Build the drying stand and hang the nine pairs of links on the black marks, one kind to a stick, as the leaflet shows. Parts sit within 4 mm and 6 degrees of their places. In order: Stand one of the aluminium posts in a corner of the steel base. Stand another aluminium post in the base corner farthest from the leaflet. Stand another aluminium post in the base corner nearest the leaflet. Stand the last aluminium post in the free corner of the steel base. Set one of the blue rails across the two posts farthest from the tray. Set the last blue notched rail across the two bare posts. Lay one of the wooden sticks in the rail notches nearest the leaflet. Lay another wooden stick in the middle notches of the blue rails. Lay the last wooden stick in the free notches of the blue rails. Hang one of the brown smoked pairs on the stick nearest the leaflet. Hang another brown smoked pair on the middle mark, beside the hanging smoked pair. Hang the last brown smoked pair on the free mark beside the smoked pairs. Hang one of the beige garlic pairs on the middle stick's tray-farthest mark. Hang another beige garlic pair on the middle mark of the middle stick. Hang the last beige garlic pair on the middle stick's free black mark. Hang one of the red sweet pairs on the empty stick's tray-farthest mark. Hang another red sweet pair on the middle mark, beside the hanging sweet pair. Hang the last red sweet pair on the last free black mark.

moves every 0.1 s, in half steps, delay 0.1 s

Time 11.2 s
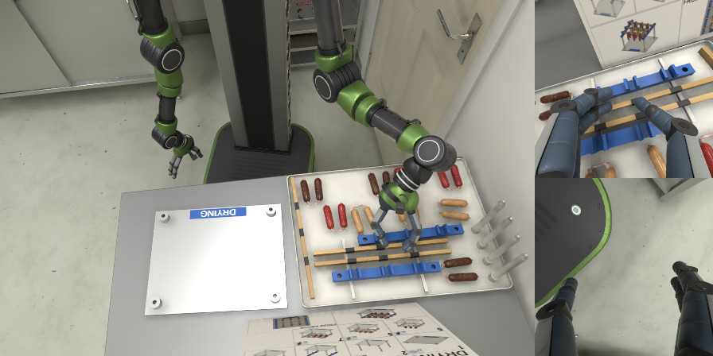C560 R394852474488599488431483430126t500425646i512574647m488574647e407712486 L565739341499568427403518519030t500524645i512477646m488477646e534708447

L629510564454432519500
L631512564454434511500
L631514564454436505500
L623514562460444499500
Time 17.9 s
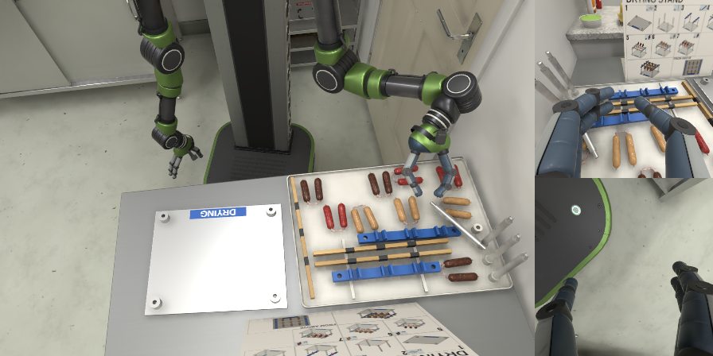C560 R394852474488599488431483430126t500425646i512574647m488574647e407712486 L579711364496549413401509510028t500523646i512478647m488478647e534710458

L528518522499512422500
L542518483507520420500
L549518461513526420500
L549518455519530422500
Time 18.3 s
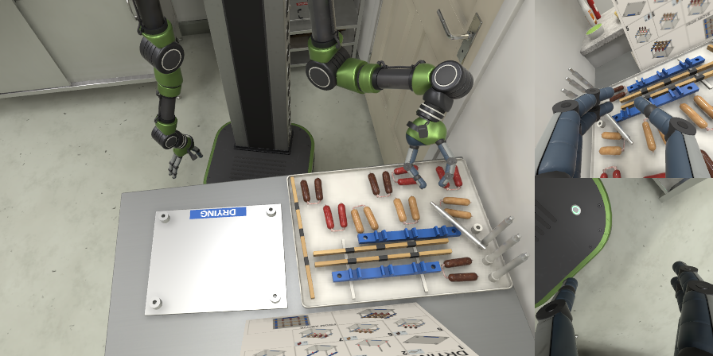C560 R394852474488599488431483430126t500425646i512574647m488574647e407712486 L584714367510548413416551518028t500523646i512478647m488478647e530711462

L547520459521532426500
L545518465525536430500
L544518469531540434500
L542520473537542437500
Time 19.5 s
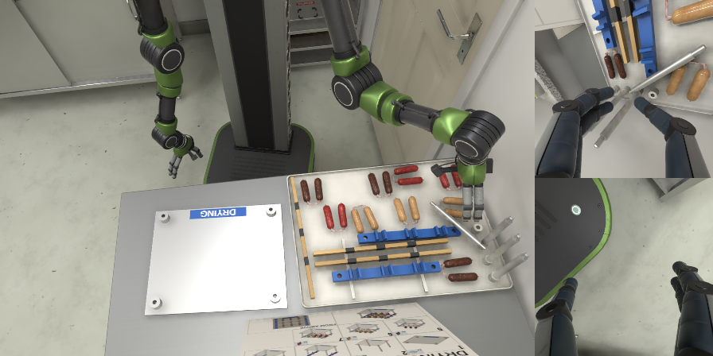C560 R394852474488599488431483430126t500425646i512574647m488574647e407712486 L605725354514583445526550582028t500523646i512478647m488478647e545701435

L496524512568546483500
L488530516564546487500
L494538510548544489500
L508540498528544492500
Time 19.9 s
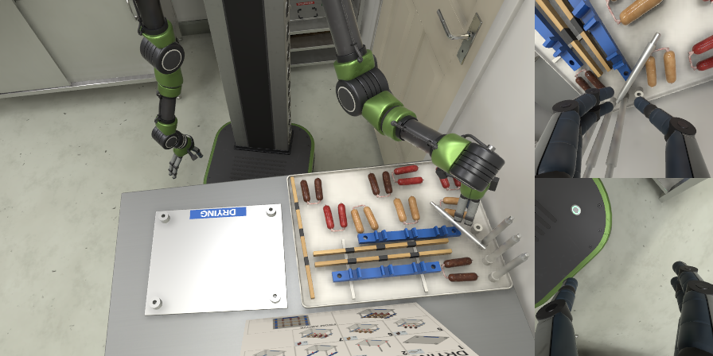C560 R394852474488599488431483430126t500425646i512574647m488574647e407712486 L606730356512597478554512583028t500523646i512478647m488478647e546696425

L522536486508542490500
L528526476494538488500
L526518476490530488500
L520512480490522492500
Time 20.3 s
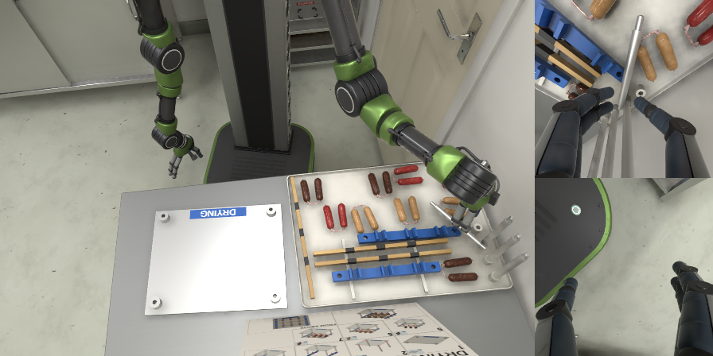C560 R394852474488599488431483430126t500425646i512574647m488574647e407712486 L610737353514598484576500566028t500523646i512478647m488478647e545695424

hold
hold
L500498500
hold
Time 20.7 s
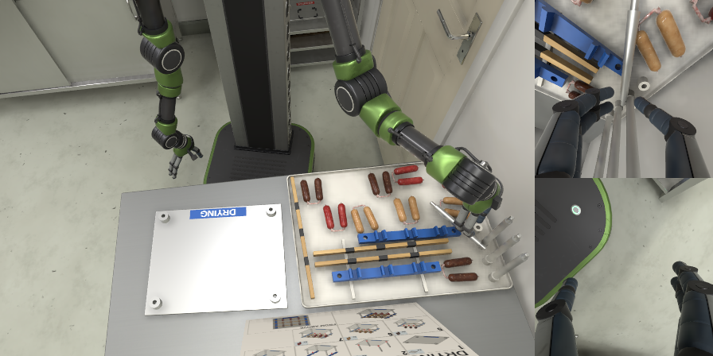C560 R394852474488599488431483430126t500425646i512574647m488574647e407712486 L612739351515597480580500560028t500523646i512478647m488478647e545696425

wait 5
L502514500502500500500
L504530496504502502500
L506544496506502504500
L504548496506502504500
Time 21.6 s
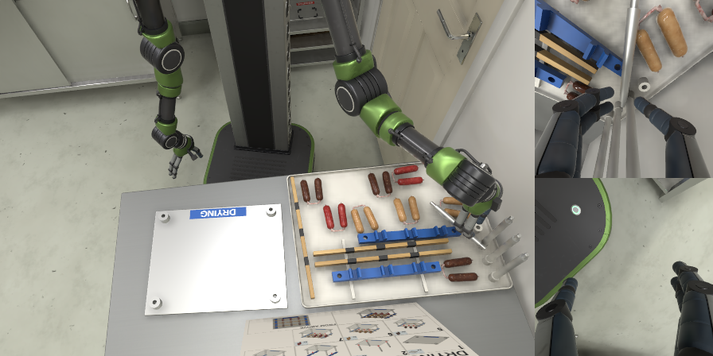C560 R394852474488599488431483430126t500425646i512574647m488574647e407712486 L612741350515597480580500560028t500523646i512478647m488478647e546696425

L502544498
L500536500
L500526502
L498518504
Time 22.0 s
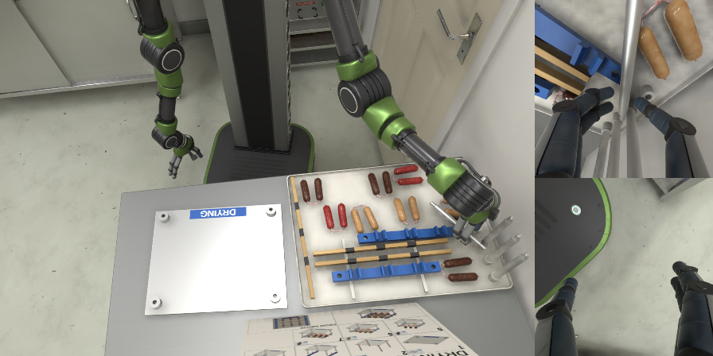C560 R394852474488599488431483430126t500425646i512574647m488574647e407712486 L613749350513598483581500559028t500523646i512478647m488478647e547694423

L500510502
L498504502
hold
Lt500502500
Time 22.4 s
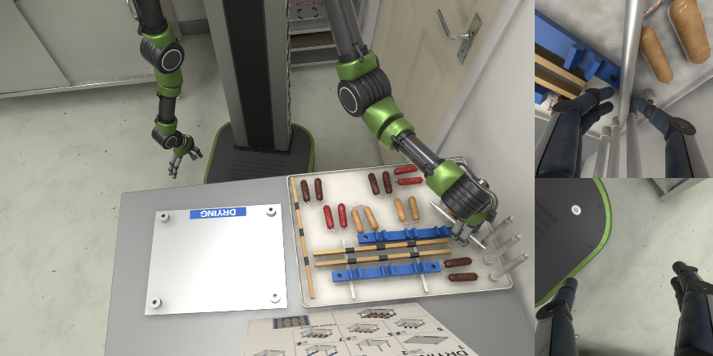C560 R394852474488599488431483430126t500425646i512574647m488574647e407712486 L613751350513598483581499559027t500522645i512478647m488478647e547694423

hold
hold
Lt500496501i500506500m500505500
hold
Lt500496500m500505500
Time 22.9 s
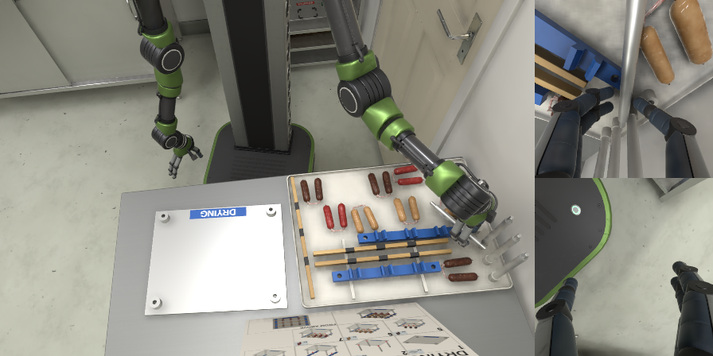C560 R394852474488599488431483430126t500425646i512574647m488574647e407712486 L613752350513598483581499559025t500521645i512479647m488479647e547694423

Lt500494500i500506500m500506500
Lt500494500i500506500m500505500
Lt500495500i500506500m500506500
Lt500500499i500507499m500501499
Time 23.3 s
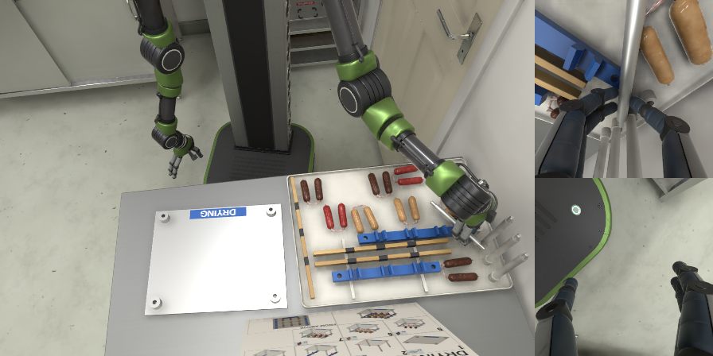C560 R394852474488599488431483430126t500425646i512574647m488574647e407712486 L613752350513598483581500559014t500516646i512485647m488485647e547694423

Lt500495498i500504498m500504498
Lt500490496i500507497m500507497
Lt500485494i500509496m500510496
L500488502t500487495m500509497
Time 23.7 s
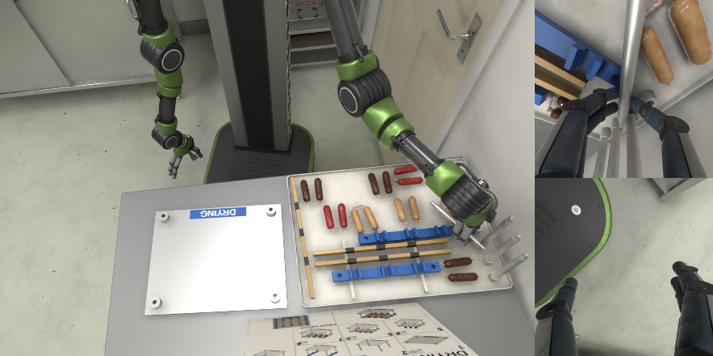C560 R394852474488599488431483430126t500425646i512574647m488574647e407712486 L613752350513598483581500559013t500516646i512487647m488486647e547694423

L498468502t500490496i500508497m500508497
L490442496500498500500
L472418484502496502500
L440414475508486508500
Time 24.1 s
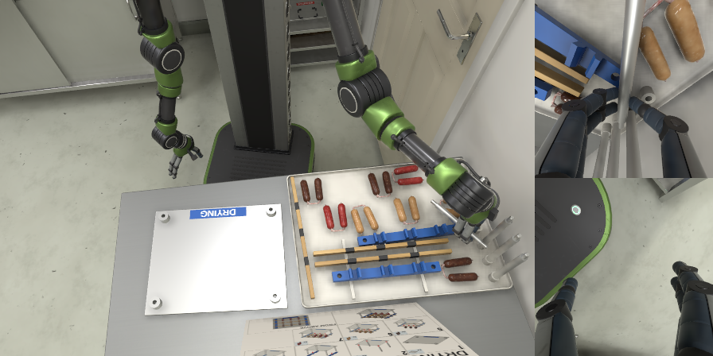C560 R394852474488599488431483430126t500425646i512574647m488574647e407712486 L613748350513598483581500559011t500514645i512487647m488486647e547694423

L401426467518472516500t500489496i500509496m500509497
L383450450518462522500t500487495i500511496m500510497
L385472422510462524500i500511495m500511496
L394490402498462528500
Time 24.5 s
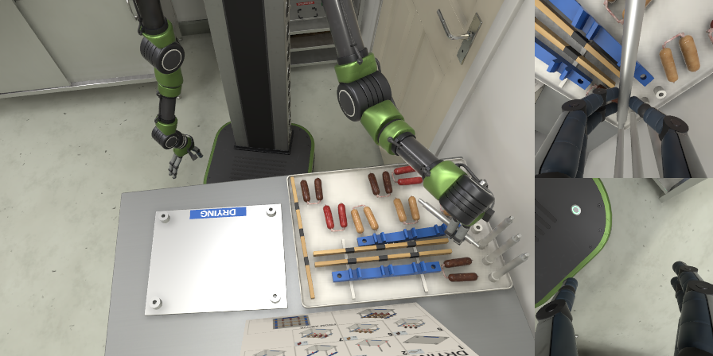C560 R394852474488599488431483430126t500425646i512574647m488574647e407712486 L599735344508599491572501569011t500514645i512487647m488486647e545689414

L396504398489458536500
L395512412485450544500
L393514432485442552500
L395512448487438554500
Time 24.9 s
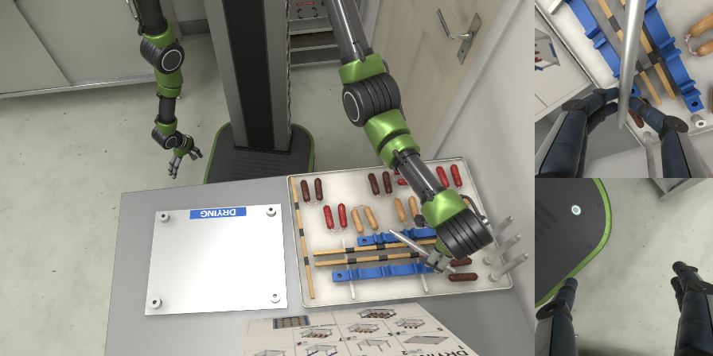C560 R394852474488599488431483430126t500425646i512574647m488574647e407712486 L581736327491599487551515584011t500514645i512487647m488486647e545674400

L399508458489436556500
L405504461487436556500
L409498465487434556500
L412494471487436558500
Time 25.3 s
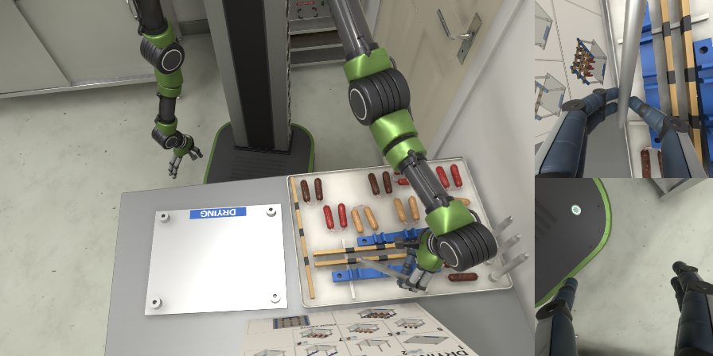C560 R394852474488599488431483430126t500425646i512574647m488574647e407712486 L563738317468591472510532594011t500514645i512487647m488486647e547668396

L410486477489438560500
L406482489493442564500
L400476508497446566500
L390476532501454568500
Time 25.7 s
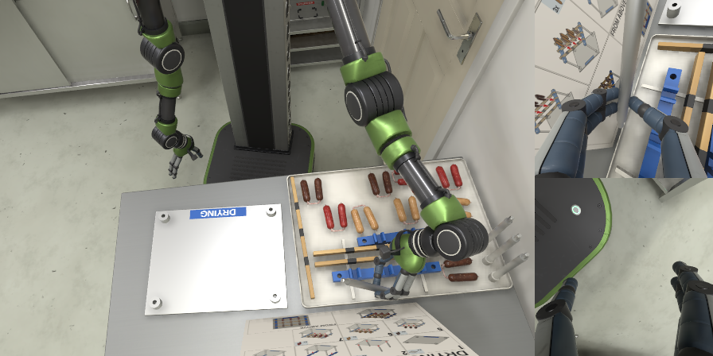C560 R394852474488599488431483430126t500425646i512574647m488574647e407712486 L547736312454575453464533587011t500514645i512487647m488486647e546677403

L381478558503466566500
L375484578503478562500
L371492588501490554500
L365498572493488546500
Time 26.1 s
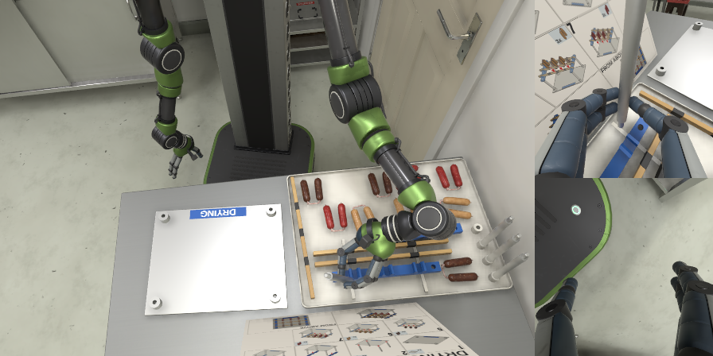C560 R394852474488599488431483430126t500425646i512574647m488574647e407712486 L527732319442556442436513576011t500514645i512487647m488486647e539694418

L357504542481474540500
L348506512471460536500
L344506494466452533500
L346504486468456526500
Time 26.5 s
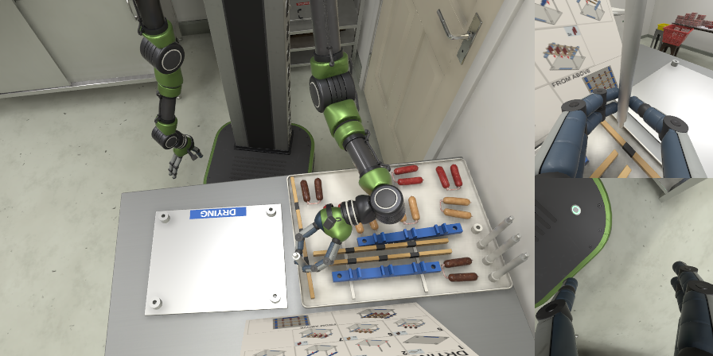C560 R394852474488599488431483430126t500425646i512574647m488574647e407712486 L506732327437539433428502569011t500514645i512487647m488486647e527705437

L348504482478466516500
L348506480486480508500
L346506478
L346504478
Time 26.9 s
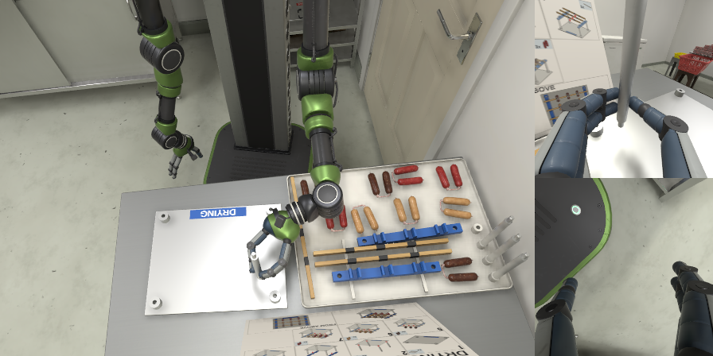C560 R394852474488599488431483430126t500425646i512574647m488574647e407712486 L476733323452519414413500549010t500514645i512487647m488486647e518709447

L346504478
L346504478
L346504478
L352504478
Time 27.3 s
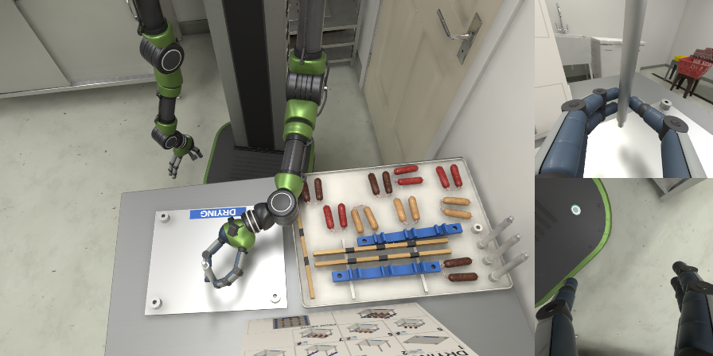C560 R394852474488599488431483430126t500425646i512574647m488574647e407712486 L450734318453517413412500548010t500514645i512487647m488486647e511707441

L362504480
L380504484500500500500
L400502486
L422500489
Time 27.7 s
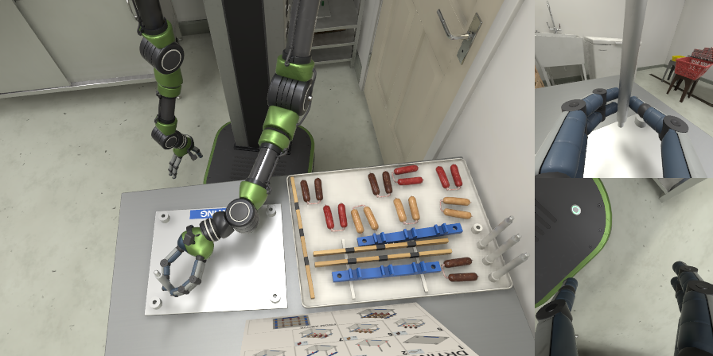C560 R394852474488599488431483430126t500425646i512574647m488574647e407712486 L428735315453517413412500548010t500514645i512487647m488486647e501701430

L442500493
L462500497
hold
hold
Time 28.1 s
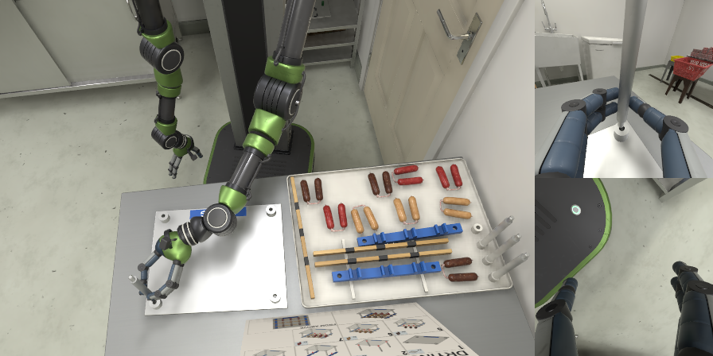C560 R394852474488599488431483430126t500425646i512574647m488574647e407712486 L414736313453517413412500548010t500514645i512487647m488486647e494696424

hold
hold
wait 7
L502502500
L502506498
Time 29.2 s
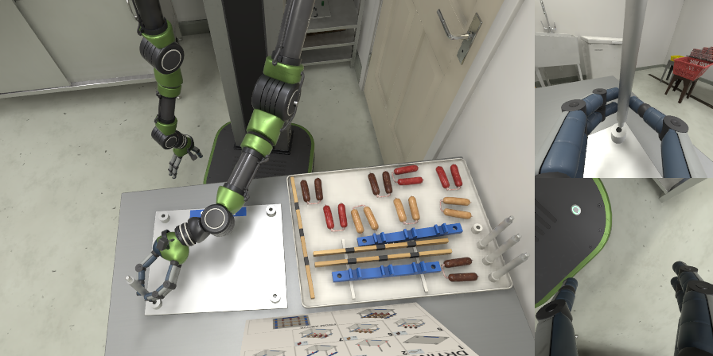C560 R394852474488599488431483430126t500425646i512574647m488574647e407712486 L413736313453517413412500548010t500514645i512487647m488486647e493696424

L502508496502500502500
L504510496
L504510498
L504510500
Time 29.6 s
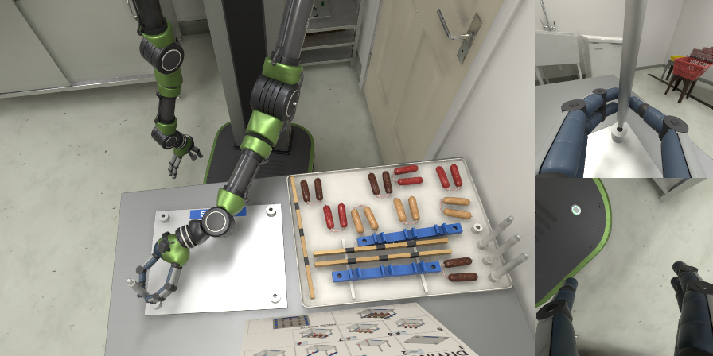C560 R394852474488599488431483430126t500425646i512574647m488574647e407712486 L413738312453517414412499548010t500514645i512487647m488486647e493695422

L502506502
L502506502
L502506502
L502506502
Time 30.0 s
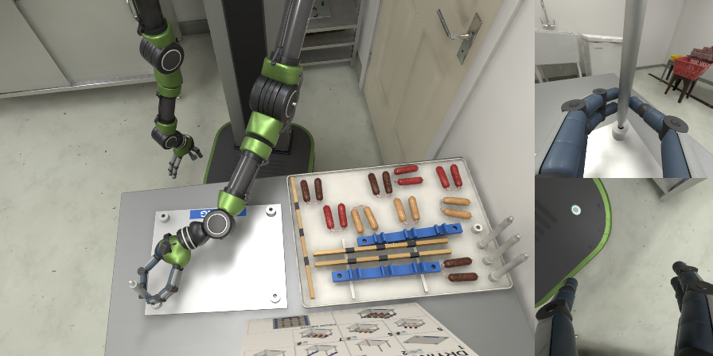C560 R394852474488599488431483430126t500425646i512574647m488574647e407712486 L413739312453517414412499548010t500514645i512487647m488486647e492694421

L502506502
L500506502
L500506502
L502510502
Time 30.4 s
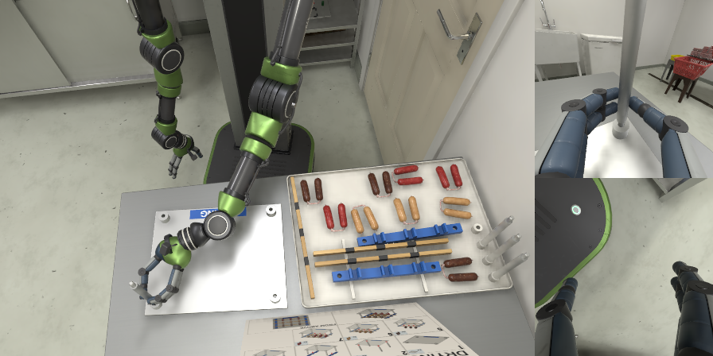C560 R394852474488599488431483430126t500425646i512574647m488574647e407712486 L413741312453517414412499548011t500514645i512487647m488486647e492693420

L502510502
L502512502
L500512502
L500512502
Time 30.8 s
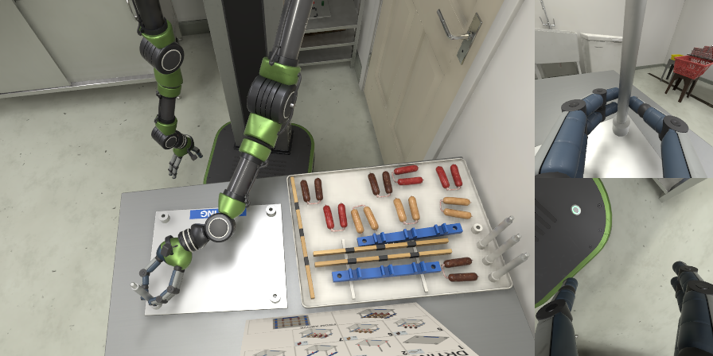C560 R394852474488599488431483430126t500425646i512574647m488574647e407712486 L413743312453517414412499548011t500514645i512487647m488486647e491691418

hold
L502504502
L502498502
hold
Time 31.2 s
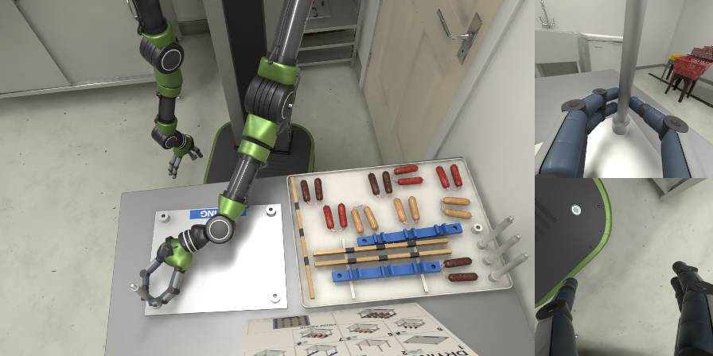C560 R394852474488599488431483430126t500425646i512574647m488574647e407712486 L413744311453517413412499548010t500514645i512487647m488486647e490690416

hold
hold
hold
hold
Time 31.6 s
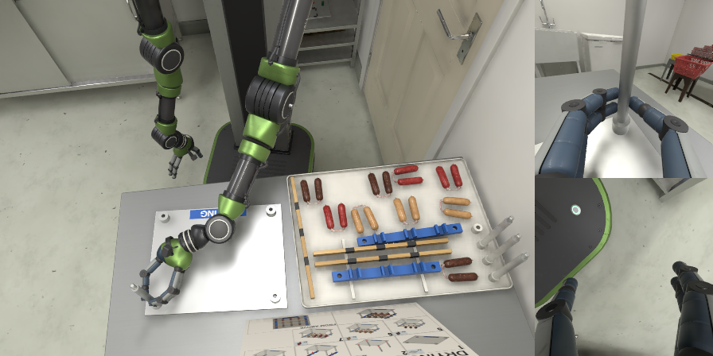C560 R394852474488599488431483430126t500425646i512574647m488574647e407712486 L413744311453517414412499548010t500514645i512487647m488486647e490690417

L502498502t500492497i500507498m500508497
Lt500498499i500502499m500502499
Lt500501500i500499500m500499500
Lt500502500i500498500m500498500
Lt500503500i500497500m500497500
Lt500505500i500494500m500495500
Lt500508500i500492500m500493500
Lt500506500
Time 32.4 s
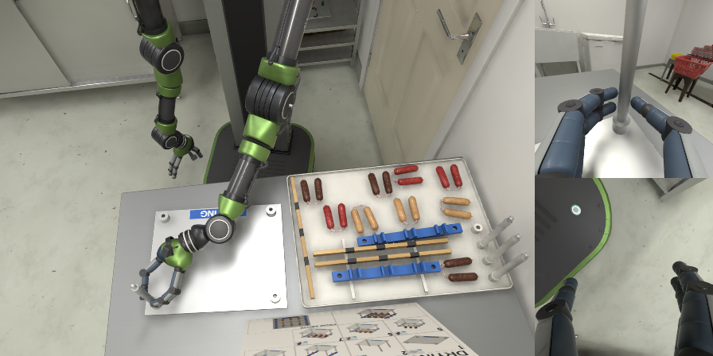C560 R394852474488599488431483430126t500425646i512574647m488574647e407712486 L413744311453518414412499548018t500518646i512483647m488483647e490690417

hold
hold
L504496508
L514490526
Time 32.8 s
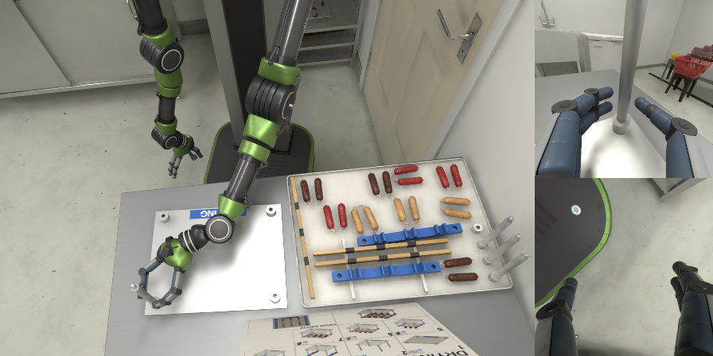C560 R394852474488599488431483430126t500425646i512574647m488574647e407712486 L413744311453517414412499548030t500524646i512477647m488477647e490690417

L531482546500498500500
L561476561500494500500
L591474565500490500500
L619478562500486500500
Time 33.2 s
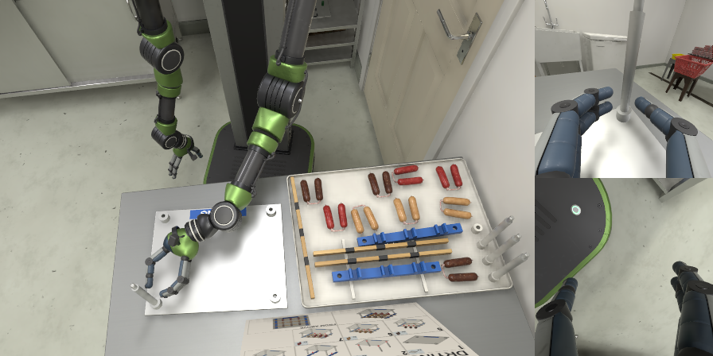C560 R394852474488599488431483430126t500425646i512574647m488574647e407712486 L419741319455518413411499546030t500524646i512477647m488477647e496699428

L637482554500484500500
L647486546500482500500
L651488540500480500500
L651492536500478500500
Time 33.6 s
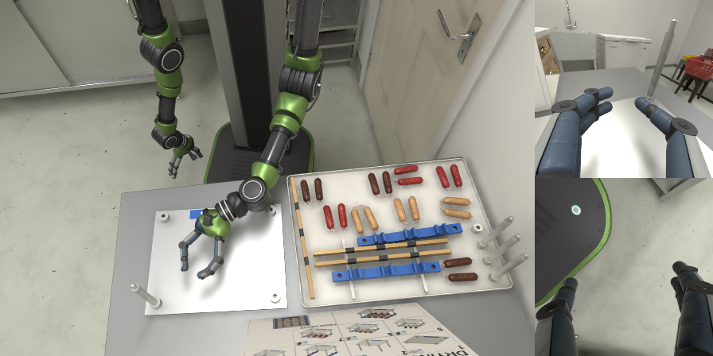C560 R394852474488599488431483430126t500425646i512574647m488574647e407712486 L443739328463519409407499538030t500524646i512477647m488477647e509709448

L653492534500476500500
L653494532500474500500
L651494532502472500500
L650496530502472500500
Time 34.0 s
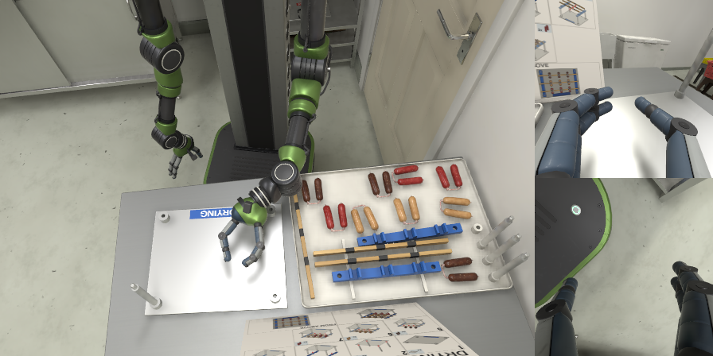C560 R394852474488599488431483430126t500425646i512574647m488574647e407712486 L469738333476520405403499525030t500524646i512477647m488477647e517712464

L650496528502472500500
L652496528500470498500
L650496528500470498500
L652498526500470500500
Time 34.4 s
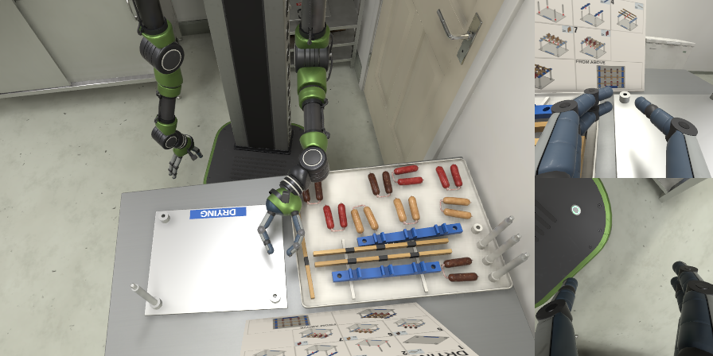C560 R394852474488599488431483430126t500425646i512574647m488574647e407712486 L495737338492521403400500509030t500524646i512477647m488477647e518712475

L652498526502470500500
L652500524502468500500
L652498524502468500500
L652500524502468500500
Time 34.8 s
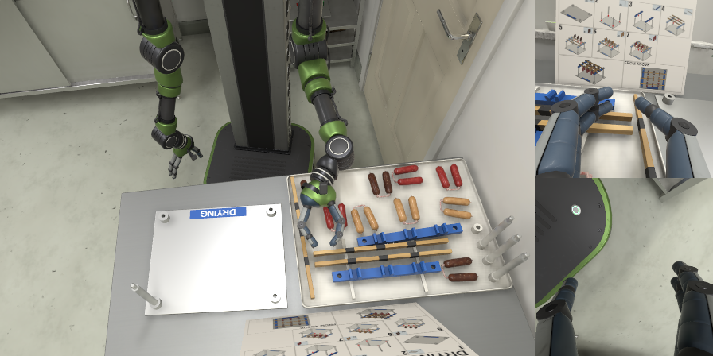C560 R394852474488599488431483430126t500425646i512574647m488574647e407712486 L522737343508522403400500491030t500524646i512477647m488477647e516711481

L652500522502470500500
L652502522502470500500
L652502520502472500500
L654502522502472500500
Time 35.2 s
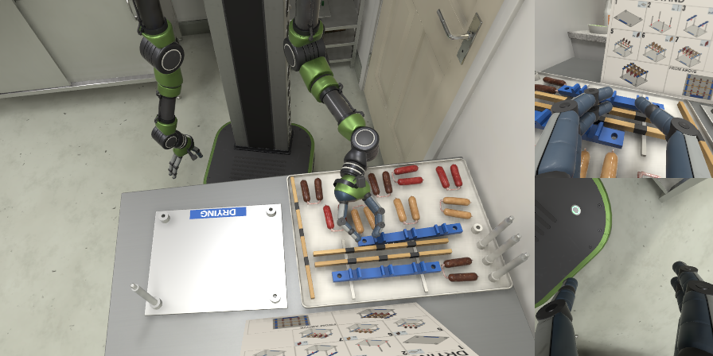C560 R394852474488599488431483430126t500425646i512574647m488574647e407712486 L548737347525524406403499474030t500524646i512477647m488477647e514711480

L654502520502472500500
L654502520502472500500
L652506520502474500500
L652506520502476500500
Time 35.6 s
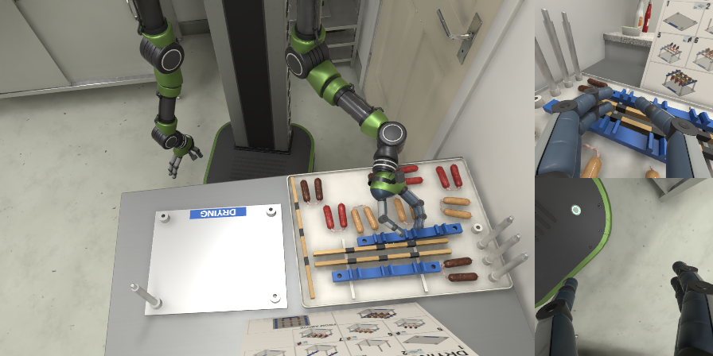C560 R394852474488599488431483430126t500425646i512574647m488574647e407712486 L575738350539525411408500460030t500524646i512477647m488477647e515712474

L648506520502478500500
L640506520502480500500
L624508518502484500500
L606510514502486500500
